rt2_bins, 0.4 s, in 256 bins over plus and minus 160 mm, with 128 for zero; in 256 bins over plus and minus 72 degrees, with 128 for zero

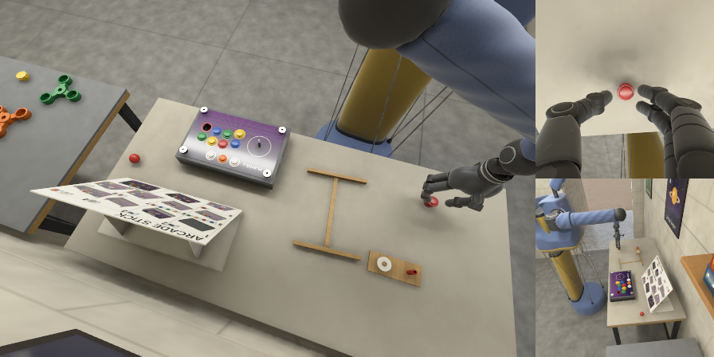R 548 198 60, 0 -1 -100, -4 -100 1, 40, tips 0 -32 177, 15 30 178, -15 31 178. Base. Camera 971 -183 765, -36 -17 -92, -40 92 -1

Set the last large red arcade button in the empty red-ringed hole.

0 127 128 110 128 128 128 187 128 128 128 128 128 128 128 128 128 128 128 128
